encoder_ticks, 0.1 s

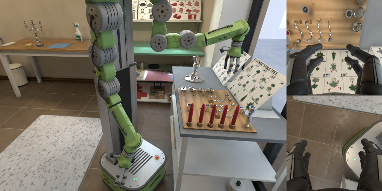R joints 2 -16 7 51 137 66 38, 171 -289 503, -20 -34 -92, -75 66 -8, 126, tips 18 -74 147, 18 74 147, -18 74 147, -18 -74 147. L joints 40 -4 87 25 53 -139 -44, 435 492 972, 0 0 -100, -53 84 0, 58, tips 19 37 147, 18 -37 147, -18 -37 147, -18 37 147. Torso joints 731. Base. Camera 701 -674 1379, -57 66 -49, 76 65 -1
2074,1867,2129,2625,3608,2797,2485,126,18,-74,147,18,74,147,-18,74,147,-18,-74,147,2500,2003,3036,2334,2650,470,1543,58,19,37,147,18,-37,147,-18,-37,147,-18,37,147,731,0,0,2048

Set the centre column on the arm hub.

2075,1867,2129,2625,3608,2797,2484,126,18,-74,147,18,74,147,-18,74,147,-18,-74,147,2421,2032,3002,2319,2617,516,1599,58,19,37,147,18,-37,147,-18,-36,147,-18,37,147,731,0,0,2048
